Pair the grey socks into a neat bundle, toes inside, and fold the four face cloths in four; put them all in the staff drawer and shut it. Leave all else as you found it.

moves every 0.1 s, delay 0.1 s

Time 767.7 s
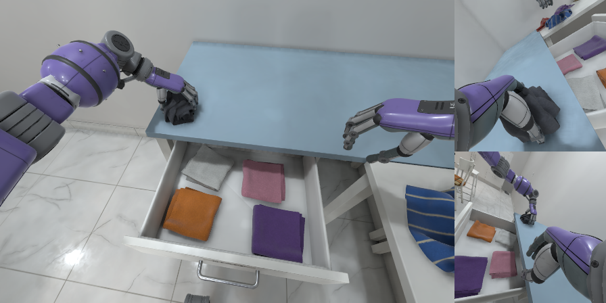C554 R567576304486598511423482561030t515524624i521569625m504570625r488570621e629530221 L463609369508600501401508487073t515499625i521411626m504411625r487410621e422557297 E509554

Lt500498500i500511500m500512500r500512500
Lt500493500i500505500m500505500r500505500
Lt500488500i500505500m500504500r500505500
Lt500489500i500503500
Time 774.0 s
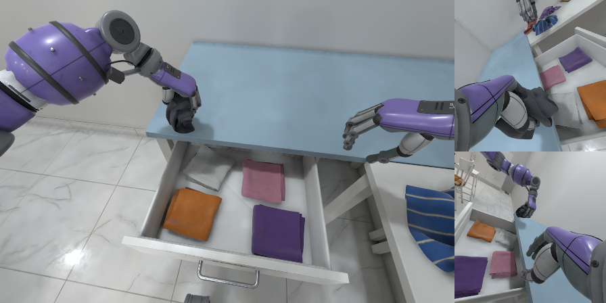C554 R567576304486598511423482561030t515524624i521569625m504570625r488570621e629530221 L474595345492600500401492492020t516476625i521440626m504442625r487447622e407553290 E509554

L514499474499503506500
L513499475499503506500
L514500474499502506500
L514501475499502506500
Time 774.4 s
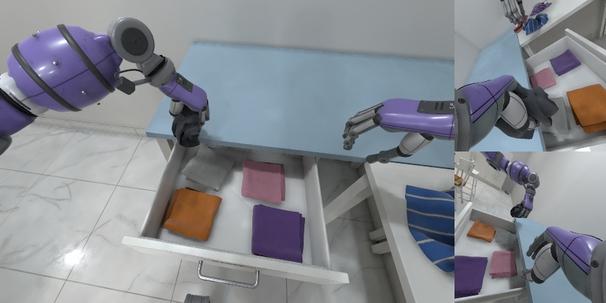C554 R567576304486598511423482561030t515524624i521569625m504570625r488570621e629530221 L480594333483598500402483496020t516476625i521440626m504442625r487447622e408553290 E509554

L515502475500503507500
L516504474500503507500e509499507
L517506473500503507500
L517508472500503507500
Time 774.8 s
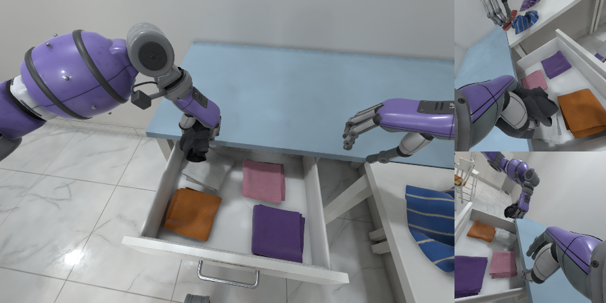C554 R567576304486598511423482561030t515524624i521569625m504570625r488570621e628530221 L486596322473596500404473500020t516476625i521440626m504442625r487447622e412553293 E509554

L518511472500503507500
L518514473500503507500
L517515474500503507500
L516516475500503507500
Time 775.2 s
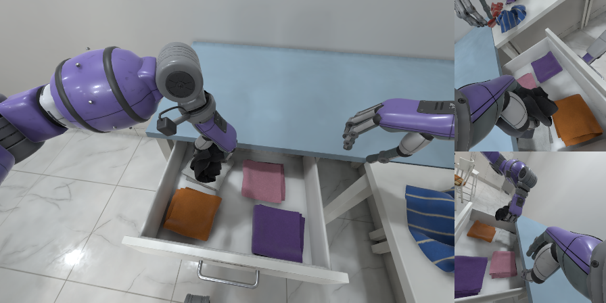C554 R567576304486598511423482561030t515524624i521569625m504570625r488570621e629530221 L493601311462593502407462504019t516476625i521440626m504443625r487447622e419556296 E509554

L516518476500503507500
L514519479500503507500
L512518482501503507500
L510519484501503507500
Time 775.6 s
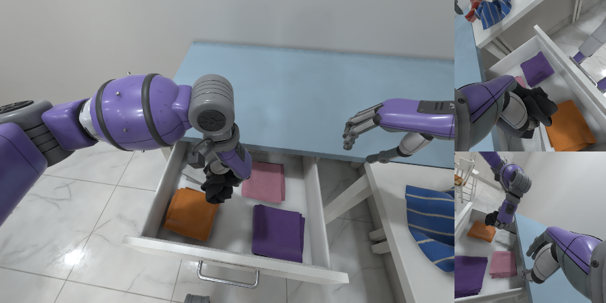C554 R567576304486598511423482561030t515524624i521569625m504570625r488570621e628530221 L499608301453588504412452508019t516476625i521440626m504443625r487447622e429561299 E509554

L508520486500502506500
L506523489500502505500
L506525490500502504500
L505527491501501504500
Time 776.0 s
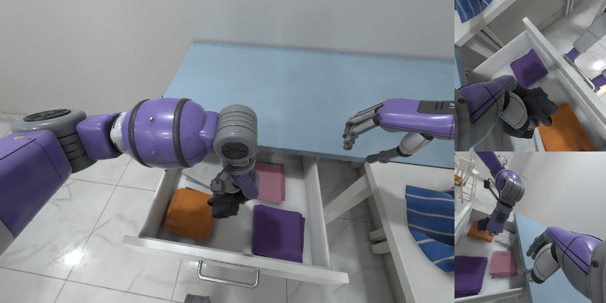C554 R567576304486598511423482561030t515524624i521569625m504570625r488570621e628530221 L502618296445583506417445510019t516476625i521440626m504443625r487447622e436566298 E509554

L504529493501501504500
L503528494501502503500e510509497
L502525496501502503500
L501520498500501502500
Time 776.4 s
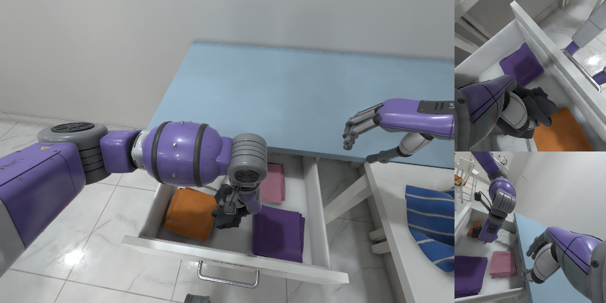C554 R567576304486598511423482561030t515524624i521569625m504570625r488570621e629530221 L504629293440580509421440512019t516475625i521440626m504443625r487447622e441571297 E509554

L500514499
L500507499500500500500
hold
hold
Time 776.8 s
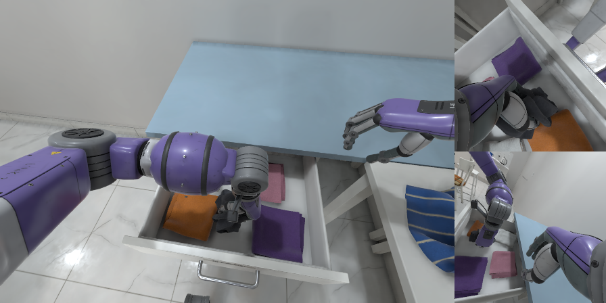C554 R567576304486598511423482561030t515524624i521569625m504570625r488570621e629530221 L504635292439579509422439512019t516475625i521440626m504443625r487447622e442572296 E509554

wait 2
L501501499
L502503498
L503506497
L504507497
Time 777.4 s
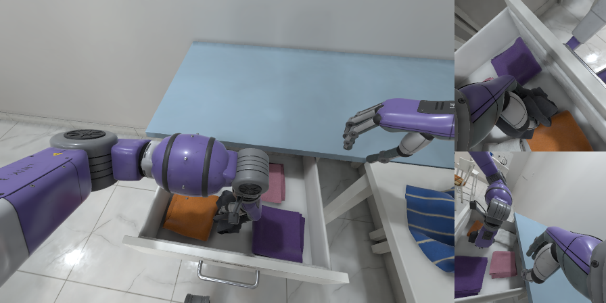C554 R567576304486598511423482561030t515524624i521569625m504570625r488570621e629530221 L505636291439579509422439512019t516475625i521441626m504443625r487447622e442573295 E509554

L504509496501500501500
L503511497
L502511498
L501511499
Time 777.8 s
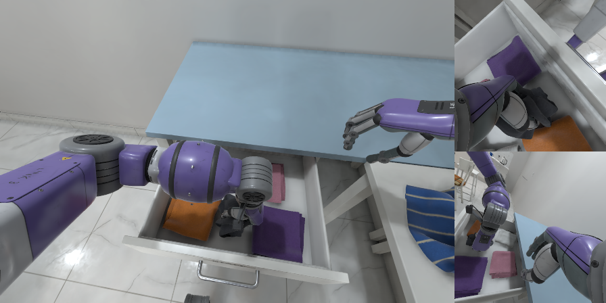C554 R567576304486598511423482561030t515524624i521569625m504570625r488570621e629530221 L506640290439578509423438511019t516475625i521441626m504443625r487447622e445575294 E509554

L501511499
L501509500
L500507500
L500505500
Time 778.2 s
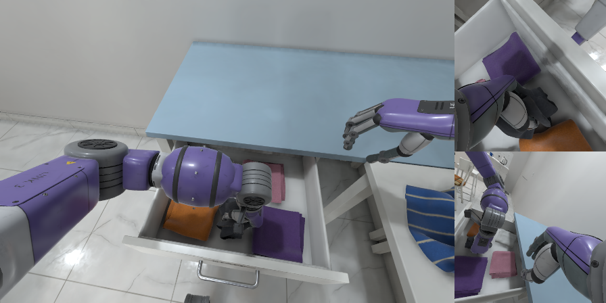C554 R567576304486598511423482561030t515524624i521569625m504570625r488570621e629530221 L506644290439578509422438511019t516475625i521441626m504443625r487447622e445577293 E509554

hold
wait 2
Lt499497500i500501500m500499500r500499500
L500500500500500499500t499508502i500488503m500486503r499485503
L500500500499500498500t499522502i500469502m500469503r499463502
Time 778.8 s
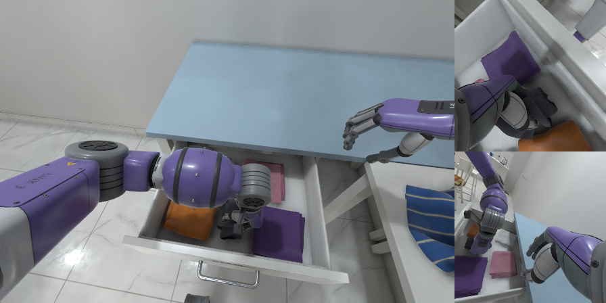C554 R567576304486598511423482561030t515524624i521569625m504570625r488570621e629530221 L506645290439579510422438511024t515477625i521437627m504439626r487443623e445577293 E509554

L500499500t500528500i500467500m500465501r499460500
L500499500500500498500t500524497i500472498m500470497r502472498
L500502499500499497500i500468495m500473497r501484498
L501504499499499498500i500467493m500476497r502486498
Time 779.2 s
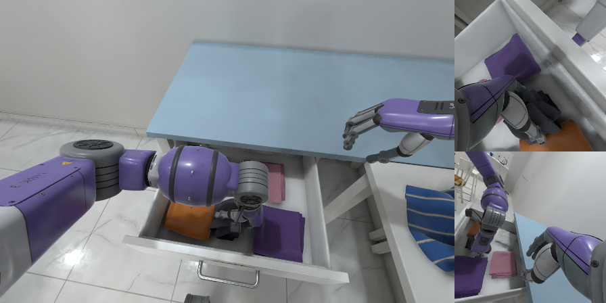C554 R567576304486598511423482561030t515524624i521569625m504570625r488570621e629530221 L506643291442581509420442511077t515506625i521418629m504411626r488409624e443577293 E509554

L501505499498500498500i500465491m500477497r501485497
L501506499i500465489m500478497r500484496
L500506498499500499500i500466488m500480497r500485496
L500507498499500499500i500468488m500482497r500488496
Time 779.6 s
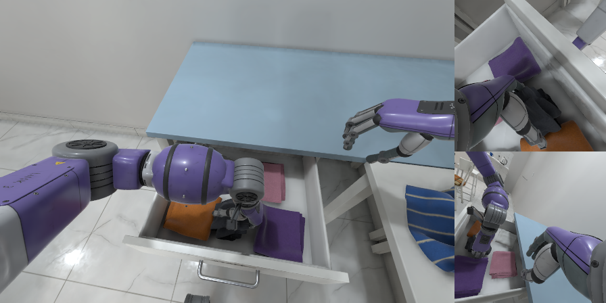C554 R567576304486598511423482561030t515524624i521569625m504570625r488570621e629530221 L507642291446584508417445512092t515508624i520403626m504399624r488394621e441576293 E509554

L500507499499500499500i501471487m500484497r500493498
L500507499500500500500m499486498r499498499
L500507499500500500500m499489499r499506502
L500507498500500500500i501485493m499491500r500509503
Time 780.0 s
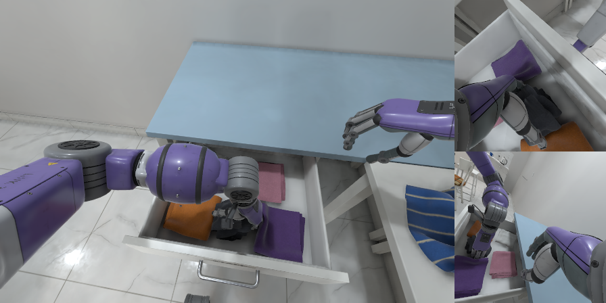C554 R567576304486598511423482561030t515524624i521569625m504570625r488570621e629530221 L507642291450586507415450512096t515509624i521386620m504393623r487390619e438576292 E509554

L500506499500500500500i501491495m499492500r500508503
L500505499500500501500i500498499m500492500
L499504499499500501500i500509505m500492500
L499503499499500500500i499518509
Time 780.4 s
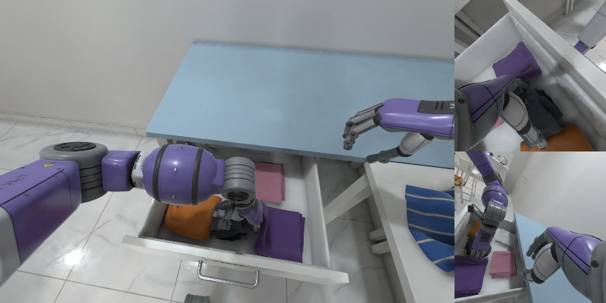C554 R567576304486598511423482561030t515524624i521569625m504570625r488570621e629530221 L507642290453588507413452513096t515509624i521379617m504396625r487397622e437576292 E509554

L499502499499500499500i500518508
L499501499i500512505m500492499
L499501499500500499500m500493499
L500501500500500499500i500502501m500495499
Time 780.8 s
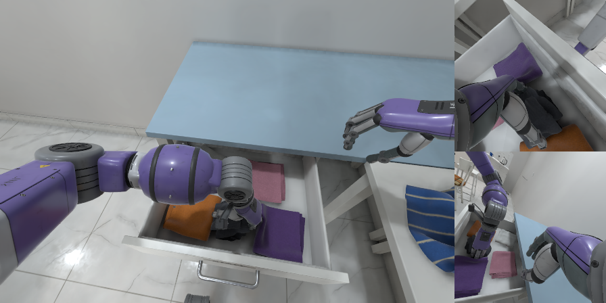C554 R567576304486598511423482561030t515524624i521569625m504570625r488570621e629530221 L507642290455589507412455513096t515508624i521397625m504393625r487397622e435576291 E509554

L500500500499500499500
L500500500499500499500m500499500
L500500500m500501500
Lm500503500
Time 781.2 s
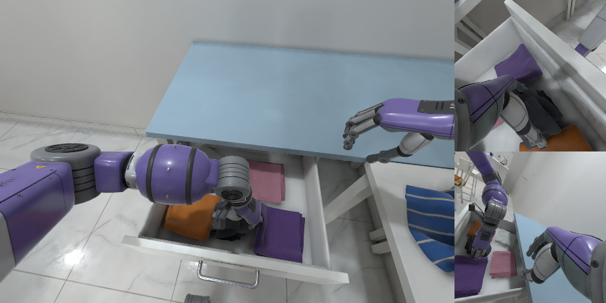C554 R567576304486598511423482561030t515524624i521569625m504570625r488570621e629530221 L507642290457590506411456513096t515509624i521398625m504392625r487397622e434576291 E509554

Lm500505500
Lm500505500
Lm500504501
hold
hold
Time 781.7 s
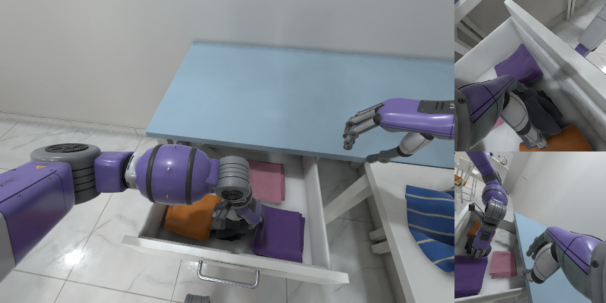C554 R567576304486598511423482561030t515524624i521569625m504570625r488570621e629530221 L507642290456590506411456513096t515509624i521398625m504397625r487397622e434576291 E509554

hold
L501498500500500499500
L501495500500500498500
L501491500500500497500
L502489499500500496500
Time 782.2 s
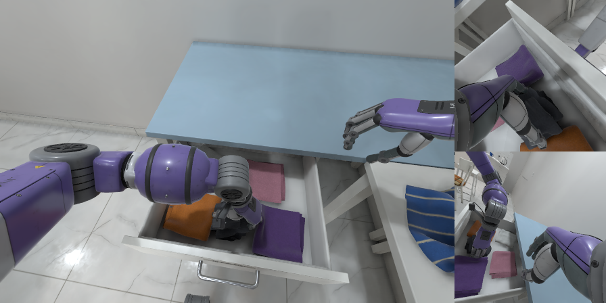C554 R567576304486598511423482561030t515524624i521569625m504570625r488570621e629530221 L507641290458591506410458513096t515509624i521398625m504398626r487397622e433576291 E509554

L502487499499500496500
L502485500499500495500
L503484500499500495500
L502484500499500495500e493492503
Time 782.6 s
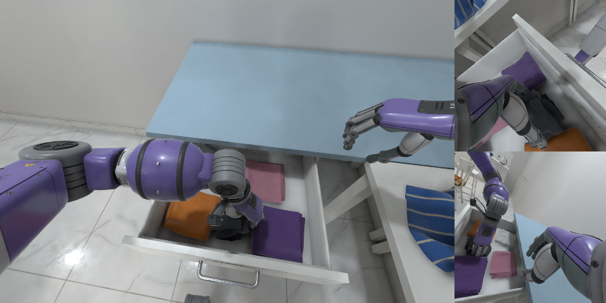C554 R567576304486598511423482561030t515524624i521569625m504570625r488570621e629530221 L509635290465593505407464513096t515509624i521398625m504398626r487397622e430574291 E509554

L502485499499500495500
L501485499499500495500
L500484500499499495500
L499484501499498494500
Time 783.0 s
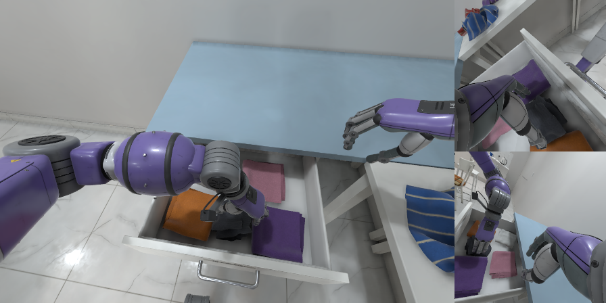C554 R567576304486598511423482561030t515524624i521569625m504570625r488570621e629530221 L510628289472596504405472514096t515509624i521398625m504398626r487397622e426571292 E509554

L498485501499498493500
L497485500499497493500
L496485500499497494500
L495485501499497494500
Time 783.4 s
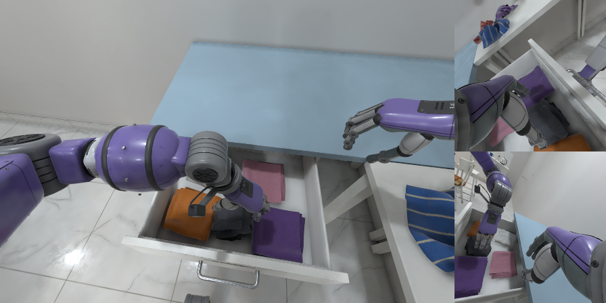C554 R567576304486598511423482561030t515524624i521569625m504570625r488570621e629530221 L509621290482598502402482510096t515509624i521398625m504398626r487397622e420569290 E509554

L495486501499497494500
L495488501499497495500
L495492501500498496500
L497495500500499497500
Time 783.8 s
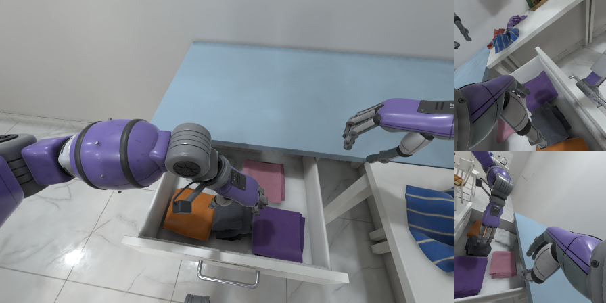C554 R567576304486598511423482561030t515524624i521569625m504570625r488570621e629530221 L507615290490599501401490506096t515509624i521398625m504398626r487397622e414567287 E509554

L498497500
hold
hold
hold
